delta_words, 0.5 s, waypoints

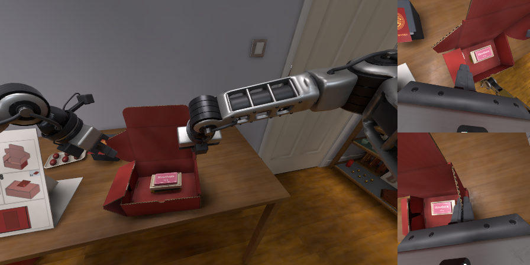R -11 316 373, -11 85 51, 98 1 21, 2. L -251 290 320, 26 89 38, 89 -8 -44, 0. Base. Head -14 34. Camera 493, 0 56 83, 100 0 0

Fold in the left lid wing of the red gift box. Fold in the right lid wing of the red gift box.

R right 0 tipleft 1 close 2 L right 61 down 30 near 5 tipnear 6 ccw 34 tipleft 4 B500500500 E500500
